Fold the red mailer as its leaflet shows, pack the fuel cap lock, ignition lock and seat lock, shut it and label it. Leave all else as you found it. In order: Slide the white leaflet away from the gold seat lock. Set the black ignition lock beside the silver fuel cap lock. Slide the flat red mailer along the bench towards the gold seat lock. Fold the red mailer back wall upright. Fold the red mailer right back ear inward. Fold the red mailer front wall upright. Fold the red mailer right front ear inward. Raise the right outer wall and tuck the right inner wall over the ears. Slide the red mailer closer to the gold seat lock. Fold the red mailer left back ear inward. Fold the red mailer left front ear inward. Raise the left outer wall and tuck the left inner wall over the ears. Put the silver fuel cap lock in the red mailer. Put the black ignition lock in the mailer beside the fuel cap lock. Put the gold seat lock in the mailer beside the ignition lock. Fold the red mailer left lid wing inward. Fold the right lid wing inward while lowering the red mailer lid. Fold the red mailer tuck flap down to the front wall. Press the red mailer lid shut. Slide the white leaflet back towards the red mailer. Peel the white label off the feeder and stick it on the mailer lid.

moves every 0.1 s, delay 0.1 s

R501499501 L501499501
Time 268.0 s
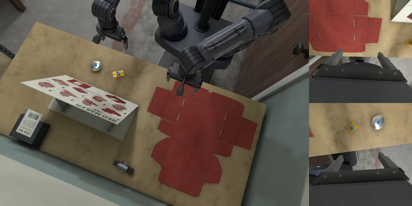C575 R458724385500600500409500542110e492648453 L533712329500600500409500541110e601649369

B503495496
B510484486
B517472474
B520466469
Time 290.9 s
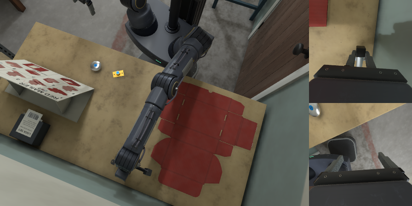C575 R417724435500600500422500562110e473651488 L473746242488597481455478414028e515697323

L497494531500506500500
L497495533500507500500
L495496543500509500500
L493498556500512500500
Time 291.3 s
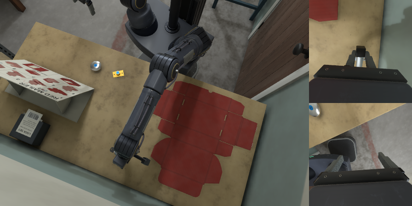C575 R417724435500600500422500562110e473651488 L472743255486597482447477419028e513680335

L492499564500513500500e505461544
L492499567500514500500
L492500566501514500500
L493500564501514499500
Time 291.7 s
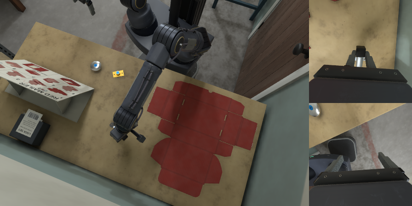C575 R417724435500600500422500562110e473651488 L468743282482597484432476431028e516663353

L493500564501514499500
L492499565501514500500
L490499566501514500500
L488499563500514500500
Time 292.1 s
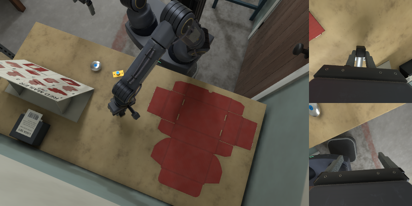C575 R417724435500600500422500562110e473651488 L464743309480597489419477446028e523653367

L480499561500516500500
L473499556500517500500
L463499551501518500500
L456499546501519500500
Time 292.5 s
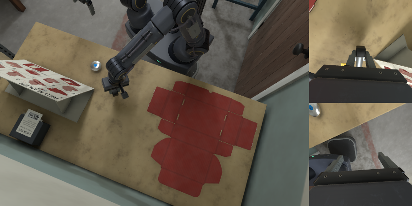C575 R417724435500600500422500562110e473651488 L452743337478597494407477471028e524650377

L451499541500519500500
L450499539500519501500
L449499538500519501500
L450499537501519501500
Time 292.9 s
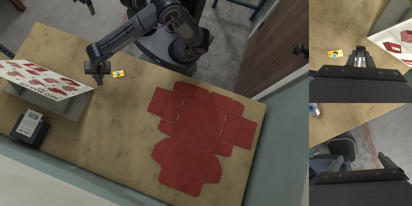C575 R417724435500600500422500562110e473651488 L433743352478598500403478495028e515655380

L449499538501519500500e464526507
L450499537500519500500
L451501537500519501500
L455505533500517501500
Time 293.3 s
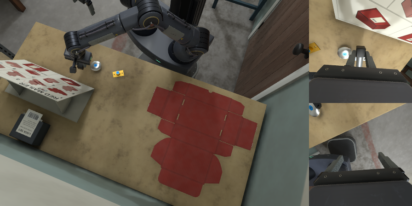C575 R417724435500600500422500562110e473651488 L411744369480598506405479522028e499666382

L469518522500511501500
L485530510500505501500
L496530503
L500521500
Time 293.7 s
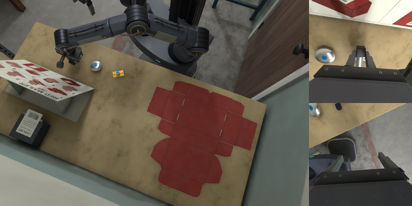C575 R417724435500600500422500562110e473651488 L399754377480598509409478535028e487680384

L502513500
L501507500
L501503500
hold
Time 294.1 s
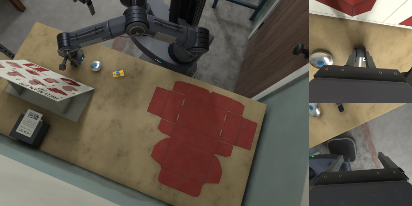C575 R417724435500600500422500562110e473651488 L399758377480597509409478535028e486681383

hold
hold
L502503500501500500515
hold
L502503500500500500500
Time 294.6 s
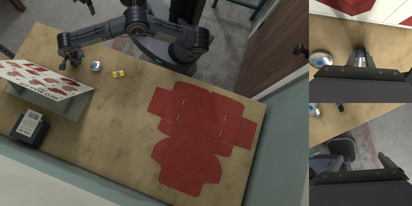C575 R417724435500600500422500562110e473651488 L399758377480597510409477535028e486681383

hold
hold
hold
L501496500
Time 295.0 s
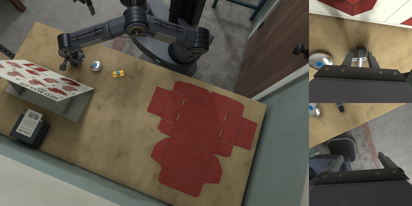C575 R417724435500600500422500562110e473651488 L399759377480597509409478536043e486681383

L501492500
L501483500
L501473500
L501463500
